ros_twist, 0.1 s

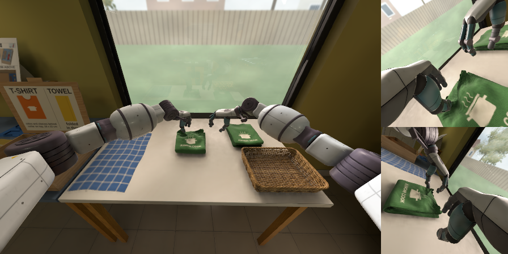R 925 -172 97, 14 23 -96, 50 82 27, 49, tips 21 23 153, 30 93 155, 6 93 154. L 941 32 82, 16 -8 -98, -89 42 -18, 39, tips 22 -29 153, 30 -88 155, 6 -88 155. Base. Head 0 35. Camera 233 0 581, 82 0 -57, 0 -100 0

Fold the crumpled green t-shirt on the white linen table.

right_twist: {linear: {x: 0.000, y: 0.000, z: 0.000}, angular: {x: 0.00, y: 0.00, z: 0.00}}
right_gripper: {position: 0.049}
right_thumb: {thumb_x: 0.000, thumb_y: 0.000, thumb_z: 0.000}
right_index: {index_x: 0.000, index_y: 0.000, index_z: 0.000}
right_middle: {middle_x: 0.000, middle_y: 0.000, middle_z: 0.000}
left_twist: {linear: {x: -0.023, y: 0.004, z: -0.015}, angular: {x: 0.02, y: 0.08, z: -0.46}}
left_gripper: {position: 0.030}
left_thumb: {thumb_x: 0.000, thumb_y: 0.037, thumb_z: 0.000}
left_index: {index_x: 0.000, index_y: 0.033, index_z: 0.000}
left_middle: {middle_x: 0.000, middle_y: -0.013, middle_z: 0.001}
cmd_vel: {linear: {x: 0.000, y: 0.000}, angular: {z: 0.00}}
head: {pan: 0.00, tilt: 0.00}
